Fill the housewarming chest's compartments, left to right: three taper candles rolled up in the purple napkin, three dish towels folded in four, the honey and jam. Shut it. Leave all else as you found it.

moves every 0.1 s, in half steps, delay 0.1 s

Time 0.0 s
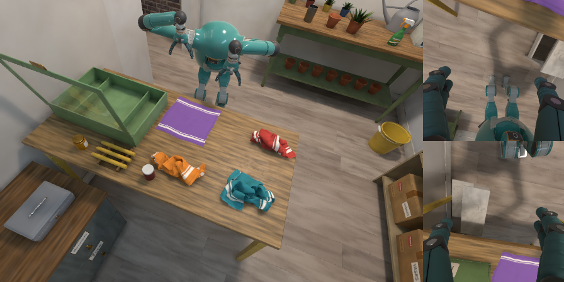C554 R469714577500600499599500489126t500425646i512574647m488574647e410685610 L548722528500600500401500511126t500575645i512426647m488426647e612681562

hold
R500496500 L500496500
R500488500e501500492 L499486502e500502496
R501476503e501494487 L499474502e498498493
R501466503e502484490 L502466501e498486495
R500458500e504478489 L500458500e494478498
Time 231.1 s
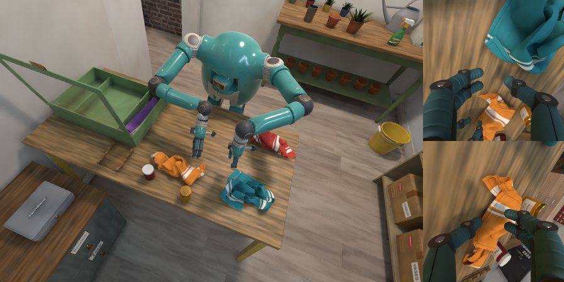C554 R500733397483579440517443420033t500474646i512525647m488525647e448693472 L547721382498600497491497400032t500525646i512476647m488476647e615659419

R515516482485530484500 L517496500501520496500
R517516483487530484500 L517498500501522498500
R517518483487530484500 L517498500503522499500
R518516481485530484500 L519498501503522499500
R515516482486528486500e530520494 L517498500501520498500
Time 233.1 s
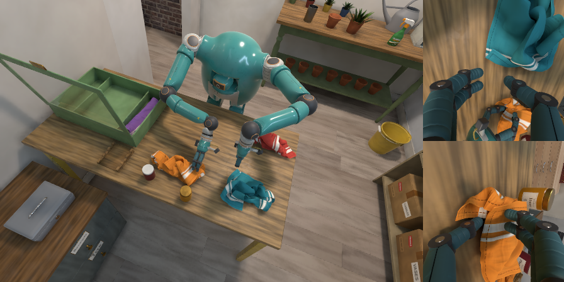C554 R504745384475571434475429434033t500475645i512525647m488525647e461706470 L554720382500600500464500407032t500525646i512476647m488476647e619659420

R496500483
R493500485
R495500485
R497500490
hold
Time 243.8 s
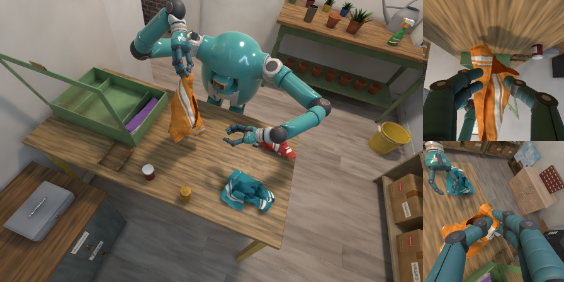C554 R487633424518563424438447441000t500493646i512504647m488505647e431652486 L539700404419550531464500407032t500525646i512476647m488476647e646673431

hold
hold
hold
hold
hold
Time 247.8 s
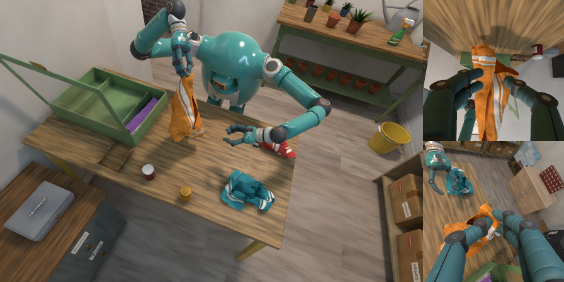C554 R487633424518563424438447441000t500493646i512504647m488505647e431652486 L539700404419550531464500407032t500525646i512476647m488476647e646673431

hold
hold
hold
hold
hold
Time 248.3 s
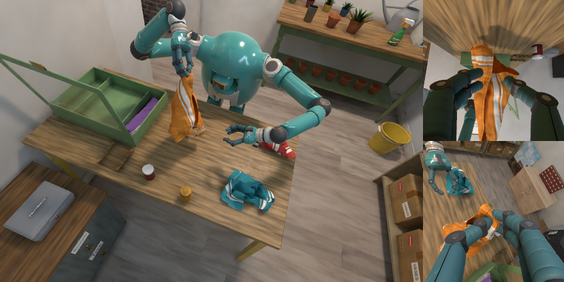C554 R487633424518563424438447441000t500493646i512504647m488505647e431652486 L539700404419550531464500407032t500525646i512476647m488476647e646673431

hold
hold
hold
hold
hold
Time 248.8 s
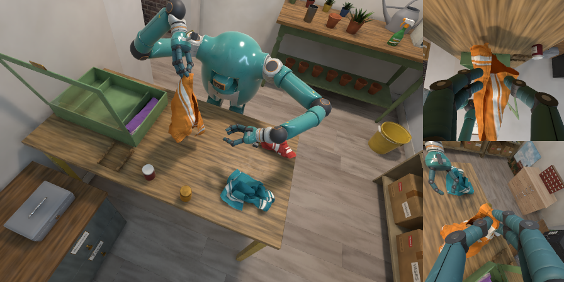C554 R487633424518563424438447441000t500493646i512504647m488505647e431652486 L539700404419550531464500407032t500525646i512476647m488476647e646673431

hold
hold
hold
hold
hold
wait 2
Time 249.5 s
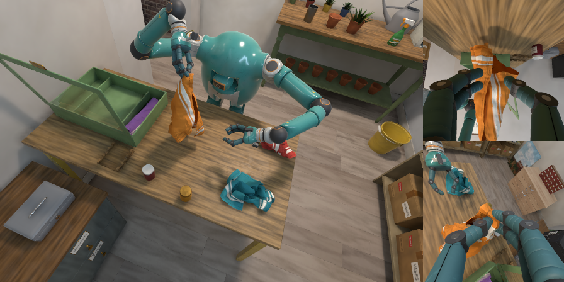C554 R487633424518563424438447441000t500493646i512504647m488505647e431652486 L539700404419550531464500407032t500525646i512476647m488476647e646673431

hold
hold
hold
hold
hold
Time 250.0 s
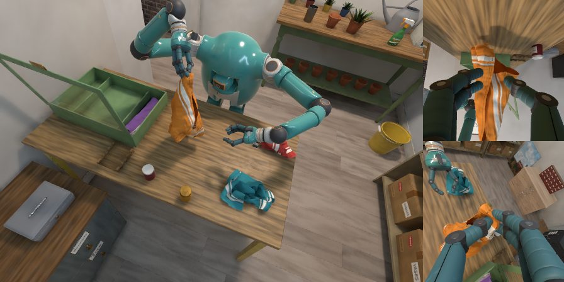C554 R487633424518563424438447441000t500493646i512504647m488505647e431652486 L539700404419550531464500407032t500525646i512476647m488476647e646673431

hold
hold
hold
hold
hold
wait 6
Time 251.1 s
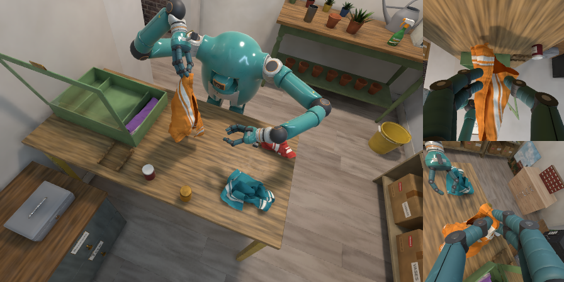C554 R487633424518563424438447441000t500493646i512504647m488505647e431652486 L539700404419550531464500407032t500525646i512476647m488476647e646673431

hold
hold
hold
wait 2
R500500500498490499500 L495506507501502503500t500502500i500498500m500498500
R501500503498480499500 L491514514502502505500
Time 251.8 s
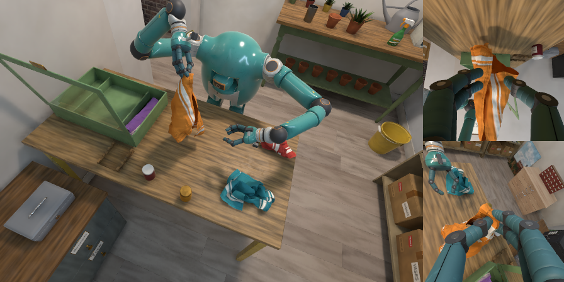C554 R487633424518563424438447441000t500493646i512504647m488505647e431652486 L539700404419550531464500407032t500525646i512476647m488476647e646673431

R499500502500476500500 L487518517502502507500
R501498503500474500500 L488516519502504507500
R501500503500474500500 L488518519504504506500
R501500503500474500500 L489518517504504506500
R502500501500474500500 L489518517503502508500
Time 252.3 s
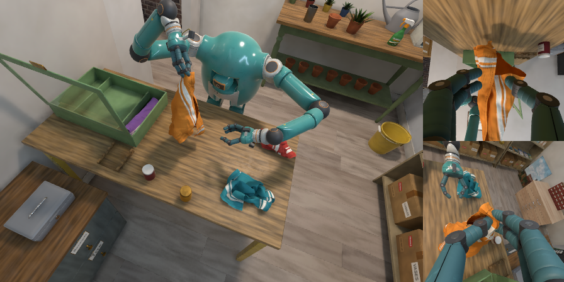C554 R488633425534563430452447430000t500493646i512504647m488505647e429657487 L536704408417545534462500408035t500527646i512474647m488474647e646677431

R502500501498474499500 L487516517502502507500
R502500501498476499500 L487518517502504505500
R499500502500476500500 L488516519502504505500
R501500503500474500500 L489518517504502506500
R502500501500474500500 L489518517503502508500
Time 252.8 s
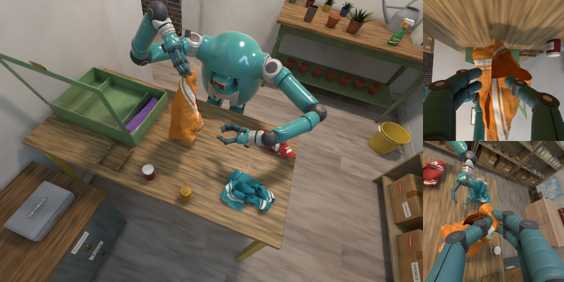C554 R488633426549562439470447421000t500493646i512504647m488505647e430660485 L533709413416539538459500409035t500527646i512474647m488474647e646682431

R502500501500476500500 L487518517503504508500
R502500501500476500500 L489516517502504505500
R502500501500474500500 L489516517502504505500
R502500501500474500500 L488518519502502507500
R502500501500476500500 L487518517503502508500
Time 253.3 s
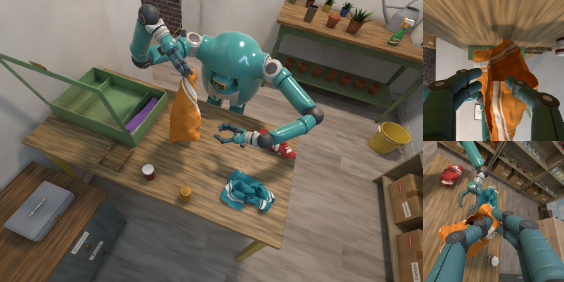C554 R489633426562563453490447416000t500493646i512504647m488505647e432662483 L530713418415533541456501410035t500527646i512474647m488474647e644687431

R504500501500476500500 L489516517504504506500
R504500501498474499500e503490499 L487518517504504506500
R502500501498474499500 L487518517502502505500
R499498502500476500500e505486498 L489518517502502507500
R504498501500476500500e507482498 L489516517502504507500e494516500
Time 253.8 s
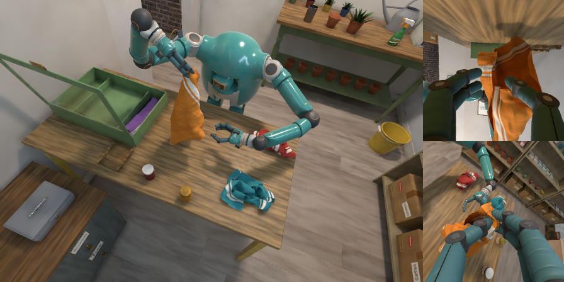C554 R490633427572562469510447416000t500493646i512504647m488505647e434661481 L526718423414526544454501411035t500527646i512474647m488474647e643694431

R504500501500474500500e507482498 L489518517504504506500
R502500501500476500500 L488516515502502505500
R500502500500486500500 L494512510
hold
R502498501
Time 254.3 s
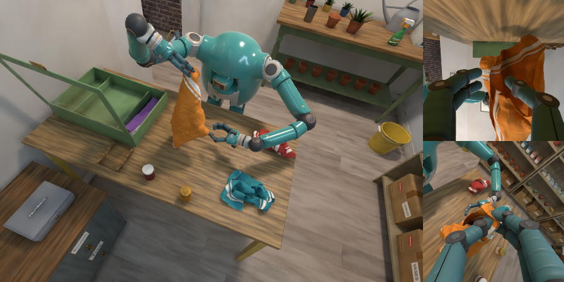C554 R491633428576562484526447419000t500493646i512504647m488505647e436657479 L524722427414521547452500412035t500527646i512474647m488474647e641698431

L500500500502500501500
hold
hold
hold
hold
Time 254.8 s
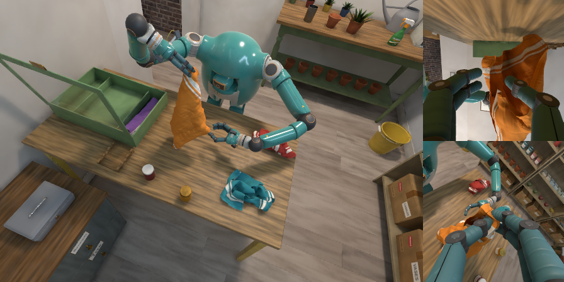C554 R491633428576562484526447419000t500493646i512504647m488505647e437657479 L524722427414521547452500412035t500527646i512474647m488474647e641698431

hold
hold
hold
hold
hold
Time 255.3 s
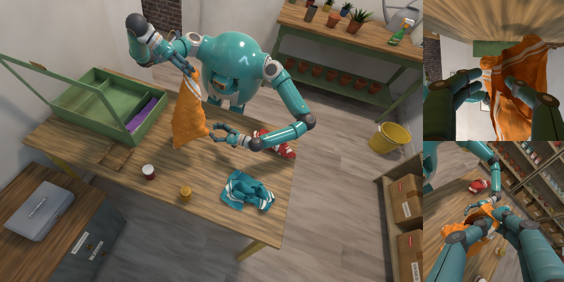C554 R491633428576562484526447419000t500493646i512504647m488505647e437657479 L524722427414521547452500412035t500527646i512474647m488474647e641698432

hold
hold
hold
hold
hold
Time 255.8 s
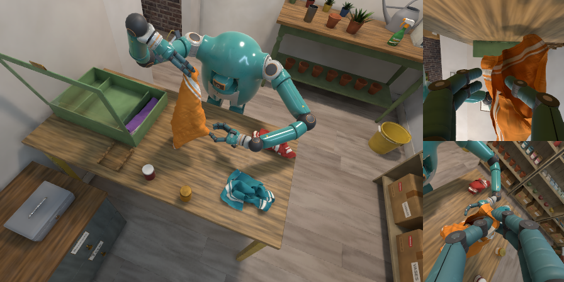C554 R491633428576562484526447419000t500493646i512504647m488505647e437657479 L524722427414521547452500412035t500527646i512474647m488474647e641698432

hold
hold
hold
hold
hold
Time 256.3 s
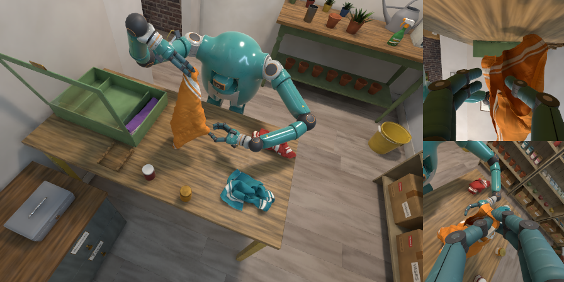C554 R491633428576562484526447419000t500493646i512504647m488505647e437657479 L524722427414521547452500412035t500527646i512474647m488474647e641698432

hold
hold
hold
hold
hold
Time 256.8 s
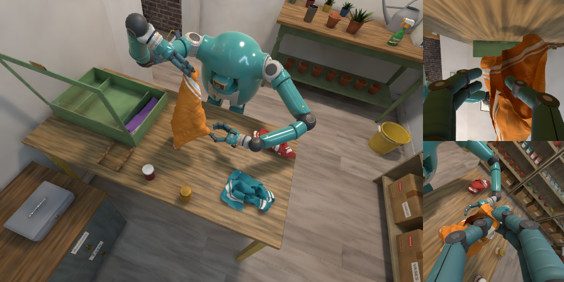C554 R491633428576562484526447419000t500493646i512504647m488505647e437657479 L524722427414521547452500412035t500527646i512474647m488474647e641698432

hold
hold
hold
hold
hold
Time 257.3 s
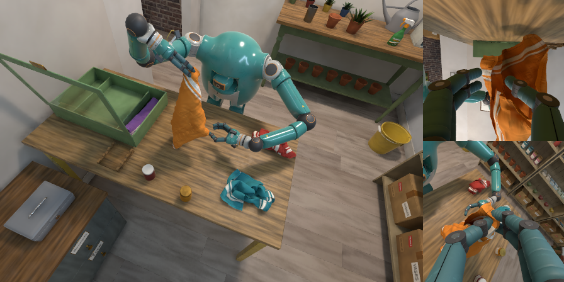C554 R491633428576562484526447419000t500493646i512504647m488505647e437657479 L524722427414521547452500412035t500527646i512474647m488474647e641698432

hold
hold
hold
hold
hold
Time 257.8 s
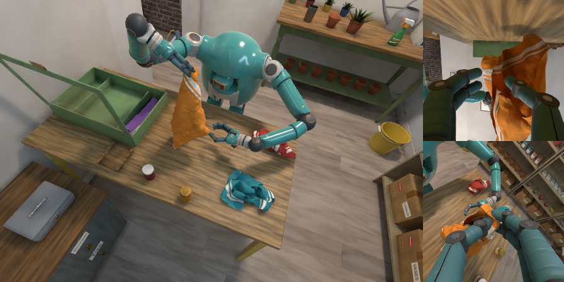C554 R491633428576562484526447419000t500493646i512504647m488505647e437657479 L524722427414521547452500412035t500527646i512474647m488474647e641698432

hold
hold
hold
hold
hold
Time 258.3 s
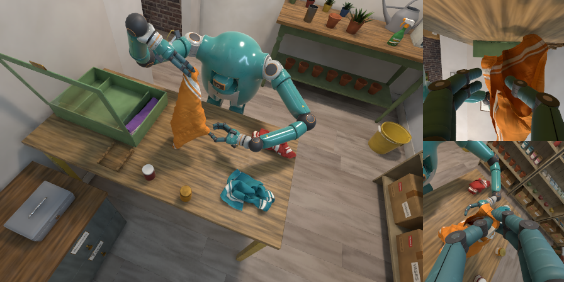C554 R491633428576562484526447419000t500493646i512504647m488505647e437657479 L524722427414521547452500412035t500527646i512474647m488474647e641698432

hold
hold
hold
L479502511498512499500
L455506521498522499500
L446508524500526500500
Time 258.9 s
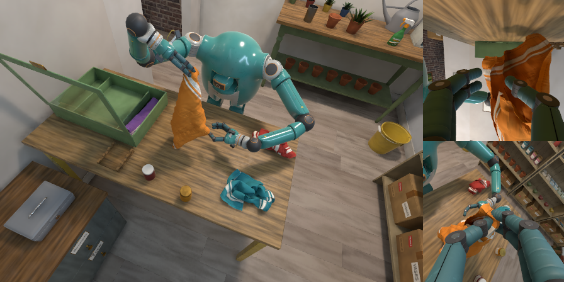C554 R491633428576563484526447419000t500493646i512504647m488505647e437657479 L521722429417521552447500415035t500527646i512474647m488474647e639699430

L448508523500526500500
L450508524500526500500
L452506524500522500500
L468504516500514500500
hold
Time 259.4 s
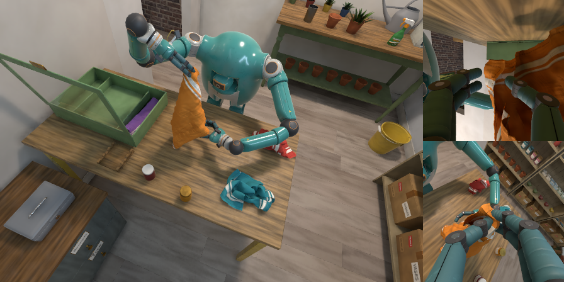C554 R491633428576563484526447419000t500493646i512504647m488505647e437657479 L508724436431521569429500429035t500527646i512474647m488474647e619703424

hold
hold
hold
hold
hold
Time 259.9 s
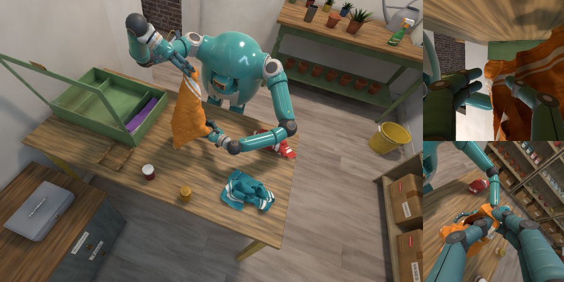C554 R491633428576562484526447419000t500493646i512504647m488505647e437657479 L508724436431521570429500430035t500527646i512474647m488474647e617704424

hold
hold
hold
hold
hold
L489502506500504500500
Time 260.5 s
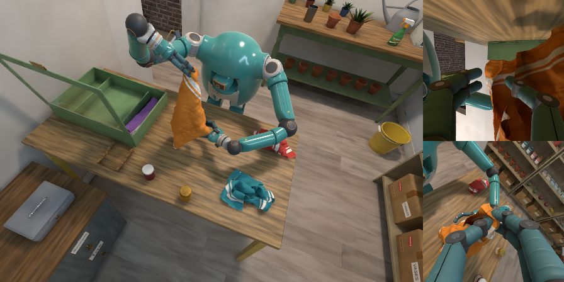C554 R491633428576562484526447419000t500493646i512504647m488505647e437657479 L508724436431521569429500430035t500527646i512474647m488474647e617704424

L480504514500508500500
L474504518500510500500
L474504518500510500500
L476506519500512500500
L476506519500512500500
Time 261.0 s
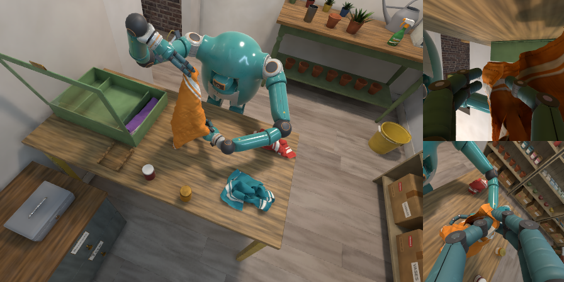C554 R491633428576563484526447419000t500493646i512504647m488505647e437657479 L502725440437521575424500435035t500527646i512474647m488474647e610705423

L476506519498510499500
L476504519498508499500
L486502509500506500500
hold
L500500500
